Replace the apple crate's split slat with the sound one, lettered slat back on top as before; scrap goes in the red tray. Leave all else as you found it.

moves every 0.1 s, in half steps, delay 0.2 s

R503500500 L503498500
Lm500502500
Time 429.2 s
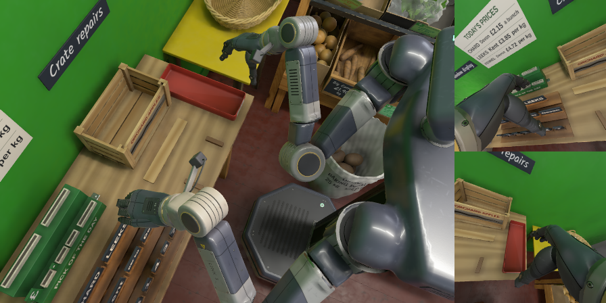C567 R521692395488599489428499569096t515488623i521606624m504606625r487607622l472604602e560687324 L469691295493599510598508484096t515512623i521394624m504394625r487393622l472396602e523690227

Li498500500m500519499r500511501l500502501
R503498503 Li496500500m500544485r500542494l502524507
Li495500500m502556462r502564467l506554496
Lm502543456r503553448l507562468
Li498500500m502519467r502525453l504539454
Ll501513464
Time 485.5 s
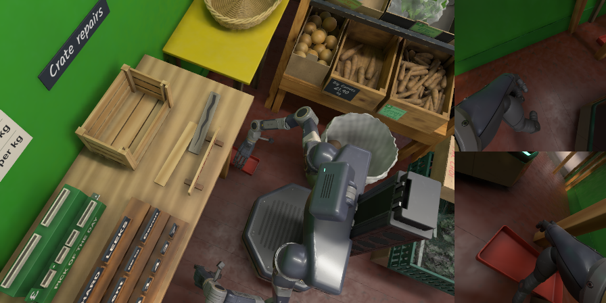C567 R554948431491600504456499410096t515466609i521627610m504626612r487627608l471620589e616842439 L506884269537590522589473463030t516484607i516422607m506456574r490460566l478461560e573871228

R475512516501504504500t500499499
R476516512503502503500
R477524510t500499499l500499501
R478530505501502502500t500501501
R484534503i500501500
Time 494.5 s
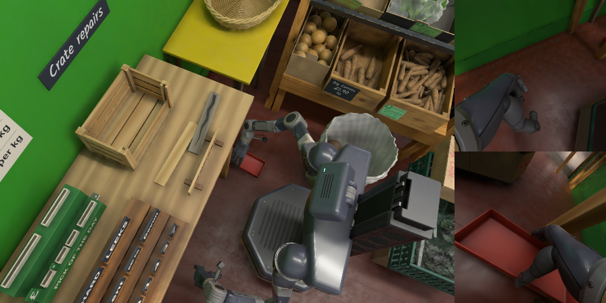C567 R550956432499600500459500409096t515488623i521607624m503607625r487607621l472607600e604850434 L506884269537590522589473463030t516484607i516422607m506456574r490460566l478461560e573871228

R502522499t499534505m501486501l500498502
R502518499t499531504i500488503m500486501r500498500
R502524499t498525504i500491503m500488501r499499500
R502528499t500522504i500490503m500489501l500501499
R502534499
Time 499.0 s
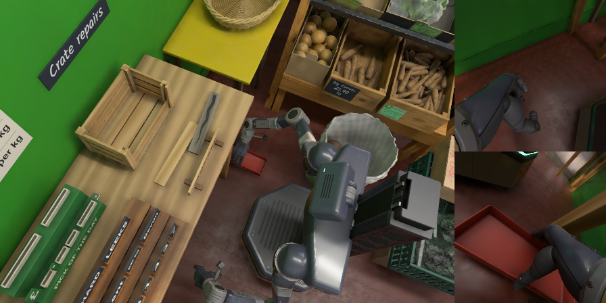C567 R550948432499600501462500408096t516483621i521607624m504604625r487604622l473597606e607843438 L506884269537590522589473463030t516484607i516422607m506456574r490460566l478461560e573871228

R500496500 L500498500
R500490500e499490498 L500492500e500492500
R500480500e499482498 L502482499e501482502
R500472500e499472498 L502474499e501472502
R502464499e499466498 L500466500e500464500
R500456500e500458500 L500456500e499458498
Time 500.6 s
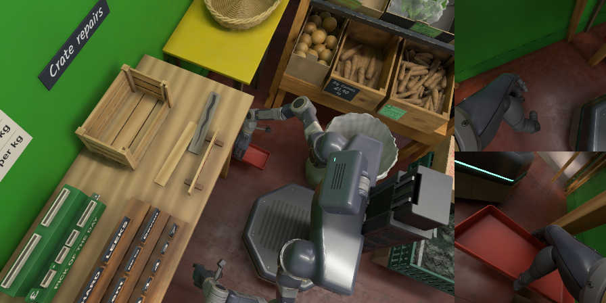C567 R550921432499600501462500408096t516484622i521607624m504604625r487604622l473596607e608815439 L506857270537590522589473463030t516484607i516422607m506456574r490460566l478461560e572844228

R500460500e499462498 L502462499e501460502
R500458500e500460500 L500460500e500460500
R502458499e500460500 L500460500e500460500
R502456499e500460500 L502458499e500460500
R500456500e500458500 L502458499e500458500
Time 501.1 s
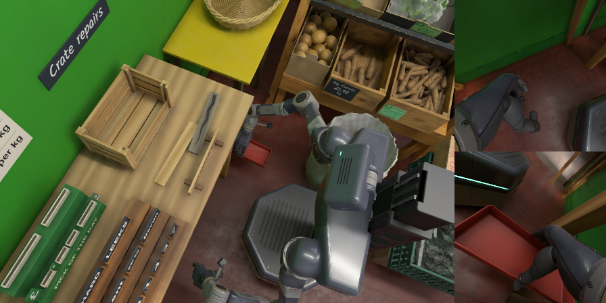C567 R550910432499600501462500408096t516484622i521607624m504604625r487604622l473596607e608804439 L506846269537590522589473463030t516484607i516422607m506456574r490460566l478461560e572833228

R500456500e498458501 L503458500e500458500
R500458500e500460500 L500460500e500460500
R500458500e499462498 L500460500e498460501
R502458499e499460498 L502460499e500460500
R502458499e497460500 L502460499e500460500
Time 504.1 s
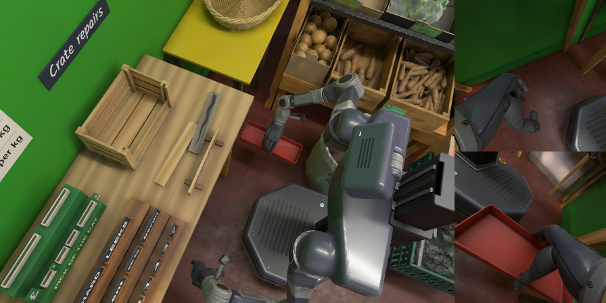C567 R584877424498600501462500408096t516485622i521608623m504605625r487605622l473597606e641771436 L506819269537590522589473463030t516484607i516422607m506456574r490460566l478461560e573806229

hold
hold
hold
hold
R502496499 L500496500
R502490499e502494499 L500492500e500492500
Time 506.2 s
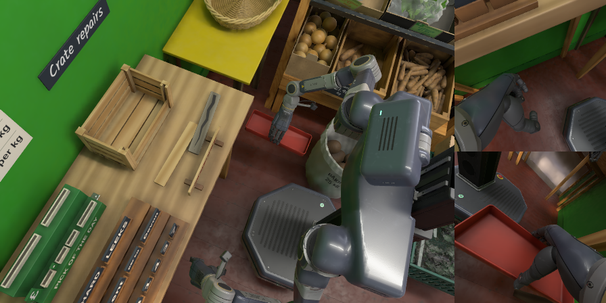C567 R586847424499600501462500408096t516485622i521608623m504605625r487605622l473597606e644740436 L506790270537590522589473463030t516484607i516422607m506456574r490460566l478461560e572778228

R502454499e500458500 L502458499e499460498
R502456499e500458500 L502458499e499460498
R502460499e500460500 L502460499e500460500
R502460499e497462500 L502462499e501460502
R500460500e497460500 L502462499e501460502
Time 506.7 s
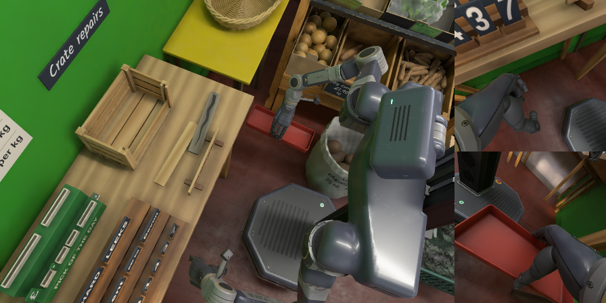C567 R586835424499600501462500408096t516485622i521608623m504605625r487605622l473598606e645729436 L506778269537590522589473463030t516484607i516422607m506456574r490460566l478461560e572767227

R500456500e500458500 L502458499e500458500
R500456497e500460500 L502458499e500458500
R502456499e500458500 L502458499e497458500
R502458499e500460500 L502460499e498460501
R500458500e500460500 L502458499e500460500
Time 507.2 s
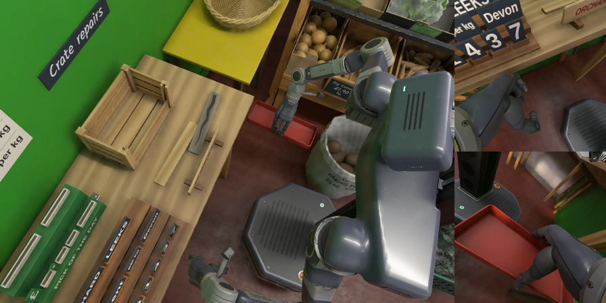C567 R586824424499600501462500408096t516485622i521608623m504605625r487605622l473598606e644718436 L506767269537590522589473463030t516484607i516422607m506456574r490460566l478461560e572755228

R500456500e500458500 L502458499e499458498
R502456499e500458500 L502458499e499458498
R502458499e500458500 L502460499e498460501
R502460499e500460500 L502460499e500460503
R502458499e500460500 L502460499e500460500
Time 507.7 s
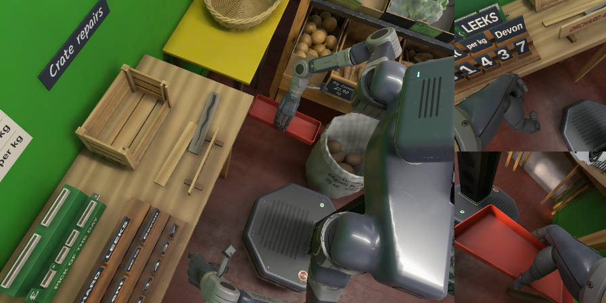C567 R586813424499600501462500408096t516485622i521608623m504605625r487605622l473598606e644706436 L506756270537590522589473463030t516484607i516422607m506456574r490460566l478461560e572744228

R502458499e500460500 L502460499e500460500
R502458499e500460500 L502460499e500460500
R502458499e500460500 L502460499e500460500
R500458500e500460500 L502460499e500460500
R500460500e497462500 L502462499e501460502
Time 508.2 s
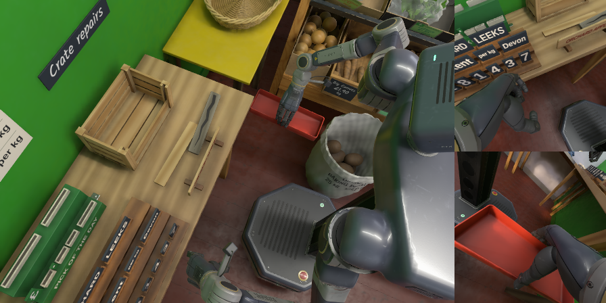C567 R586802424499600501462500408096t516485622i521608623m504605625r487605622l473598606e644696436 L506745270537590522589473463030t516484607i516422607m506456574r490460566l478461560e572733228

R502466499e496466498 L502468499e504462505
R502474499e496474498 L502476499e505470506
R502482499e497484500 L502484499e503480503
L502490499
hold
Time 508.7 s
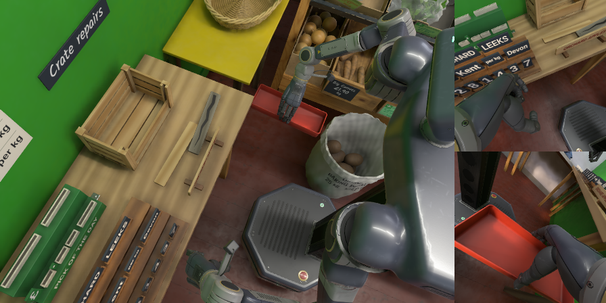C567 R586794424499600501462500408096t516485622i521608623m504605625r487605622l473598606e644688435 L506738270537590522589473463030t516484607i516422607m506456574r490460566l478461560e573724229

hold
hold
R500478500 L502472499
R500458500 L502442499
R500440500 L501420504
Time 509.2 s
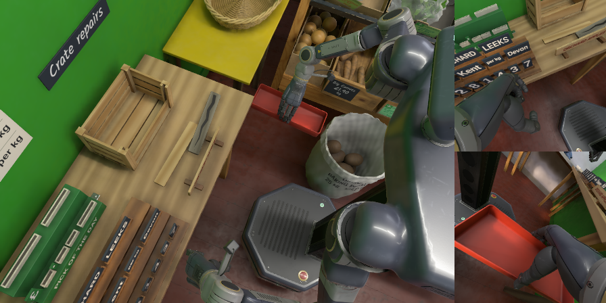C567 R586793424499600501462500408096t516485622i521608623m504605625r487605622l473598606e644686436 L506735270537590522589473463030t516484607i516422607m506456574r490460566l478461560e572723227

R500432500 L500412518500500503500
R498428501 L500434552500500506500e441466480
R498426501 L498468586499498508500e446470489
R498426501 L497494600499498511500e448476497
R498426501 L496506603499498511500e445488513
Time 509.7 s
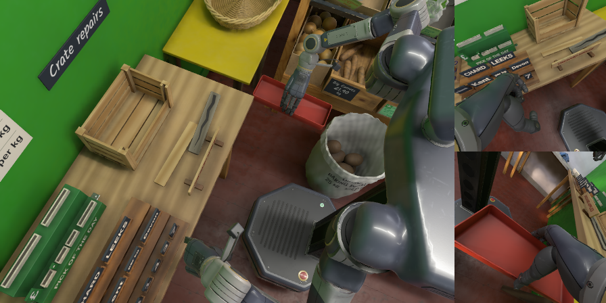C567 R586775424499600501462500408096t516485622i521608623m504605625r487605622l473598606e648673437 L505718281533592521590476464030t516484607i516422607m506456574r490460566l478461560e557714221

R497426500 L498510605499498511500e437498531
R496426501 L498512605498498513500e432498540
R490430503 L496512603498498513500
R481432508 L496510603499498514500
R469438513 L496512603500498513500
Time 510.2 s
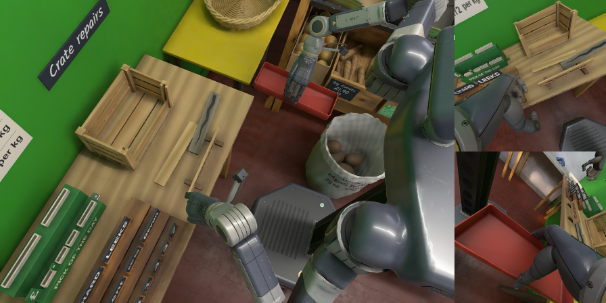C567 R584755425499600501462500408096t516485622i521608623m504605625r487605622l473598606e651659436 L503721310522596519593485466030t516484607i516422607m506456574r490460566l478461560e539712229

R459446517t501538505r500494502 L496512603499498511500e431488573
R450458522 L496510603498498513500e433482581
R443468523 L496510603499498514500e442484586
R440476525 L496512603500498513500e453484590
R438482526t499539505r500496501 L498512602499498511500e468492598
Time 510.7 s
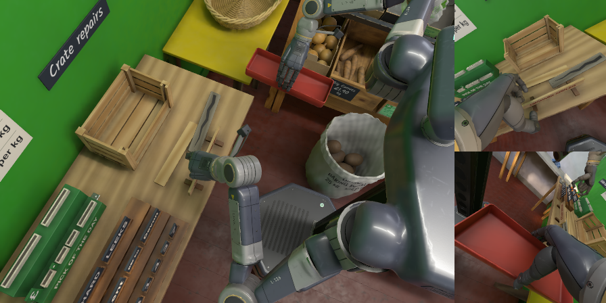C567 R572742430499600501462500407096t517485622i521608623m504605625r487604622l473598606e643653439 L501724339511598517594496467030t516484607i516422607m506456574r490460566l478461560e521708250

R436484526 L498510602498498513500
R434486525 L498510602499498514500
R437486525 L495512602500498513500
R437484525 L497512600499498511500e493476593
R437484525 L497516598499498511500e500474592
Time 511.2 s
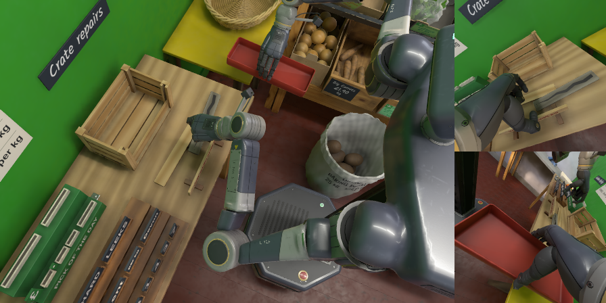C567 R554739438499600500462500408096t517485622i521608623m504605625r487605622l473598606e628655444 L500728368499599516595506469030t516484607i516422607m506456574r490460566l478461560e514705277

R437486525 L497524592499498511500e508480586
R437484525 L498542568499500508500
R437484522t498539505 L500558540500500506500
R437484522 L500568513501500504500
R440484522 L500572497
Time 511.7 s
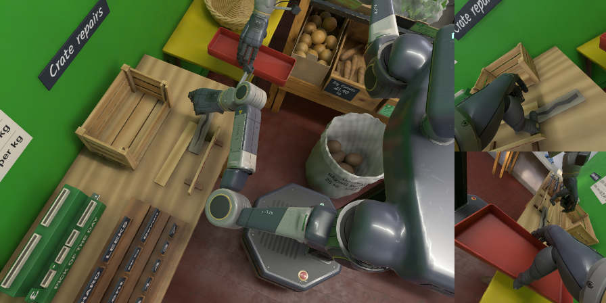C567 R536735446499600500462500408096t517485622i521608623m504605625r487605622l473598606e610658445 L498737390491599514595513470030t516484607i516422607m506456574r490460566l478461560e517702296

R449486520 L501566492e513522491
R461490515 L501554492e508514493
R480494507 L502530493
hold
hold
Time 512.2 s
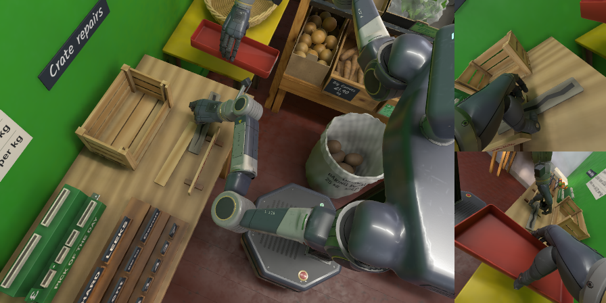C567 R524733451499600500462500408096t516485622i521608623m504605625r487605622l473598606e596661444 L498753389490598514594514470030t516484607i516422607m506456574r490460566l478461560e520707294

hold
hold
R500496497
L499498498
hold
hold
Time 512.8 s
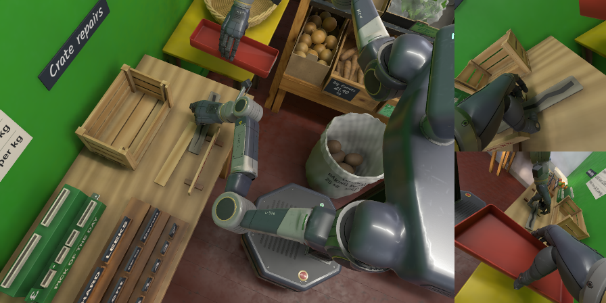C567 R524733451499600501462500408096t516485622i521608623m504605625r487605622l473598606e597661444 L498753389490598514594514470030t516484607i516422607m506456574r490460566l478461560e520707294

hold
L502516496
L502532496500498500500
L503536497
L503528497t500497499i500504500
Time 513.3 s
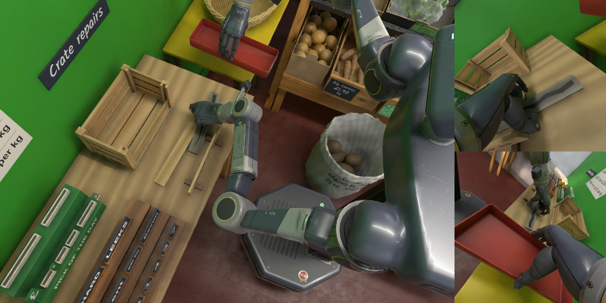C567 R524733451499600501462500408096t516485622i521608623m504605625r487605622l473598606e597661444 L498756389490598514595514471030t516484607i516422607m506456574r490460566l478461560e521709294

L500516497t501495499i501505500
hold
Lt501496500i501505500
Li500505500
Lt500501500i499500500
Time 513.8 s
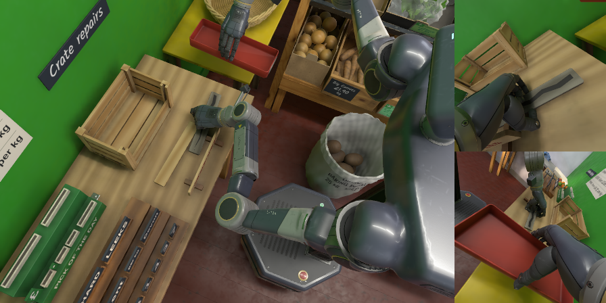C567 R524733451499600501462500408096t516485622i521608623m504605625r487605622l473598606e597661444 L498761389490598514595514471023t517480606i517428608m506456574r490460566l478461560e522710295

Lt500498500i500503499m500500499r500500499l500500499
L502500496t500494498i501506497m500500497r500500497l501500497
Lt500491498i501509497
L502500496m500500497r500500497
L502502496t500490498i501510498m500500497r500500497l501499497
Lm500500497
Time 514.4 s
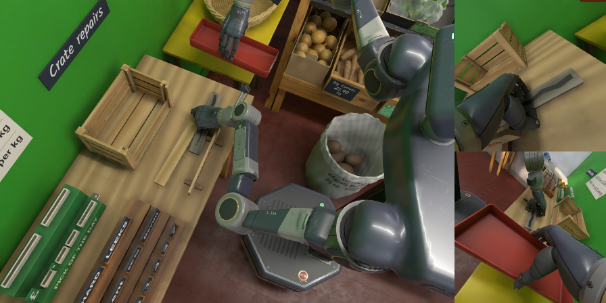C567 R524733451499600501462500408096t516485622i521608623m504605625r487605622l473598606e597661444 L498761389490598514595514471022t517479606i517429607m506456571r490460563l479461557e522710294

Lm500500497r500500497
L502502496i502510497m500500497r500499497l500500498
hold
L502494496m500500497r500499497l500500498
L502480496
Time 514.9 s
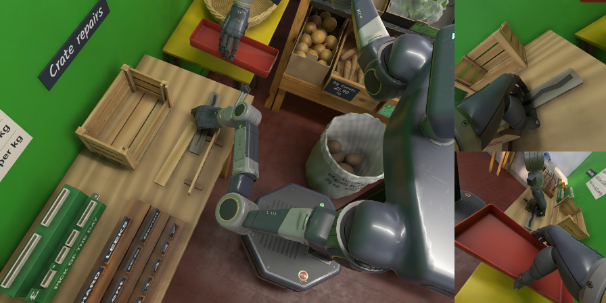C567 R524733451499600501462500408096t516485622i521608623m504605625r487605622l473598606e596661444 L498761389490598514595514471021t517478606i517429608m506456567r490460559l479460554e522710294

L499462498m501500497r500499498l500499498
L496446501e484476506
L496428501e480468507
L499410498m500499499r499499499l500499499e479466510
L502408499e481466511
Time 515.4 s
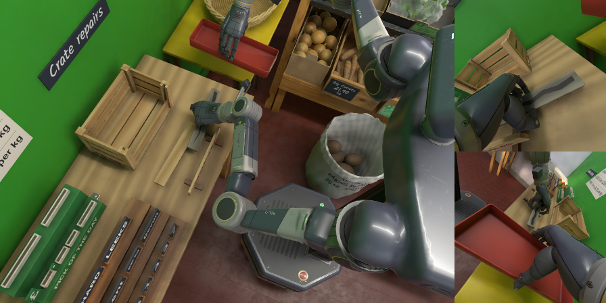C567 R524733451499600501462500408096t516485622i521608623m504605625r487605622l473598606e597661444 L498749389490598514595514471021t516479607i518430608m507456563r490459557l478459551e519706295

L502420499e484468511
L502444499
L500474497
hold
Lt502490496r500499500
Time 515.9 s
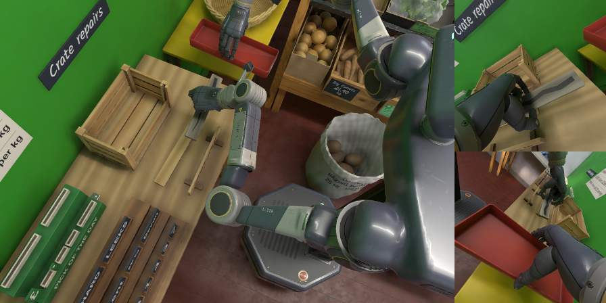C567 R524733451499600501462500408096t516485622i521608623m504605625r487605622l473598606e597661444 L498732389490598514595514471022t516479607i518430608m507455563r490458556l478458551e515699297

L503498497
L500494482500500497500
L494484456499502493500
R494496487 L486476428497502490500
R480498467500498500500 L484472411495502485500e484502432
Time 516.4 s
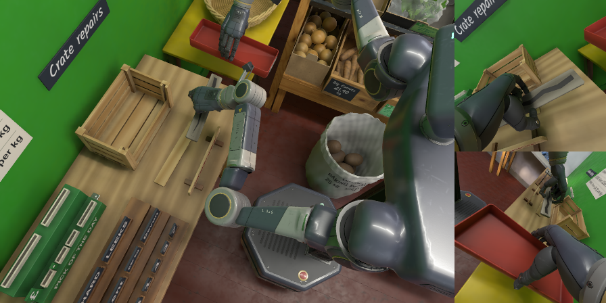C567 R524733451498600500462500408096t516485622i521608623m504605625r487605622l473598606e597661444 L497731385492599514595511470022t517479607i518430608m507455563r490457556l478458551e515700293

R467498452 L485470402496502483500e486498425
R462500446 L484468401496502483500e490500427
R460500444 L485470402494502484500e495500430
R460500444500498500500t500539505i500484504m500488500 L485470402494502484500e500498432
R460498444 L483468404494502484500e502496432
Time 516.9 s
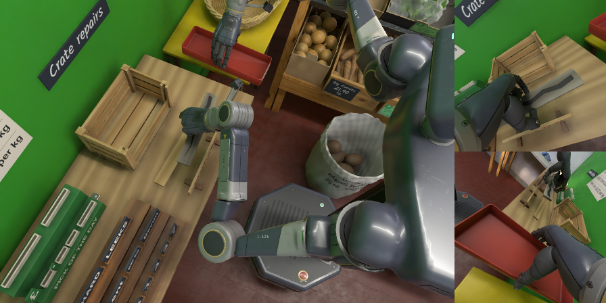C567 R515734440499600500463500407096t516485622i521608623m504605625r487605622l473598606e591660442 L493723360507599510595496469022t517479607i518430608m507455563r490457556l478458551e512701273

R459500443 L483468404494502484500e503496436
R459500443500498503500 L485468402494504484500e505494438
R460500444 L484470401494502484500e509492440
R462504446 L482470402494502484500e510490444
R464510446500498500500 L483470404496502483500e508474438
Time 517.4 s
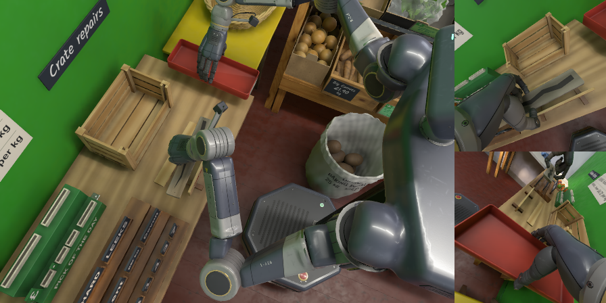C567 R503734425498600500465499407096t516485622i521608623m504605625r487605622l473598606e582661439 L489715333522597505592481467022t517479607i518430608m507455563r490457556l478458551e514700255

R471520454 L485472412495502485500e504454428
R480530467 L487474424495502488500e504444431
R489536478 L494482447498502491500i501508498e505456448
R495538485 L499492477499500496500
R498528491 L502498496
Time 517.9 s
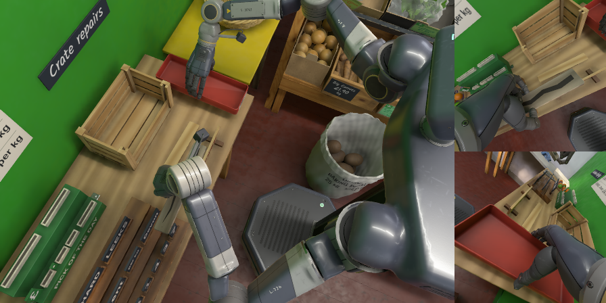C567 R496741414499600500465500406096t516485622i521608623m504605625r487605622l473598606e575665434 L485708312534594501589469466022t517479607i518430608m507455563r490457556l478458551e516690238

R502512496
hold
hold
hold
hold
hold
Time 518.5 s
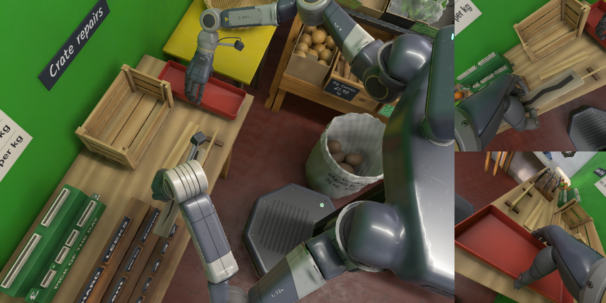C567 R495746413498600500465499406096t516485622i521608623m504605625r487605622l473598606e574668434 L485708311534594501589468466022t517479607i517430608m507455563r490457556l478458551e516689237

R503494500 L501498502
L503498503
R503496497
hold
hold
R503512500
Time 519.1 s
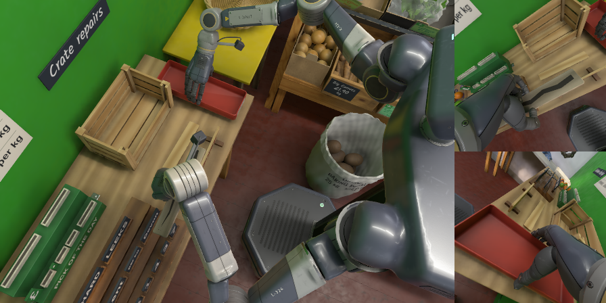C567 R496745413498600500465499406096t516485622i521608623m504605625r487605622l473598606e574667434 L485708312534594501589468466022t517479607i517430608m507455563r490457556l478458551e515689238

R501524502
R502526499
R502518499t499529506i500489504m501491501r500497501
R503508500t500509503i500496502m500497501r500499500l500501500
Rt500499500i500501500m500501500r500501500
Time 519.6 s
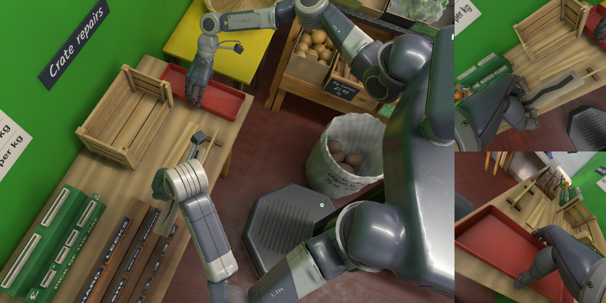C567 R495751413498600500465499406096t516485622i521608623m504605625r487605622l473598606e573671433 L485708312534594501589468466022t517479607i517430608m507455563r490457556l478458551e515689238

Rt500498499i500503499m500502500r500502499l500502499
Rt500497499i500505498m500504499r500504498l500503499
R502498499t500497498i500506497m500505498r500505497l500504498
Rt500493496i500509495m500510495r500509495l500510494
Rt499495496m500508495r500508496l499514491
